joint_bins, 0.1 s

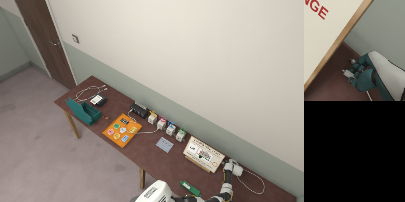R joints 6 55 56 58 -39 6, 376 -707 34, 4 6 -100, 84 -55 0, 6, tips 15 34 124, 24 57 125, 5 53 125, -10 40 58, -21 40 53. Torso joints 412. Base. Camera -180 78 1617, 65 -10 -76, -10 -99 4

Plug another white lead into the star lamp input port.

125 133 137 117 115 149 0 128 128 128 128 128 128 128 128 128 128 128 128 128 128 128 128 128 128 128
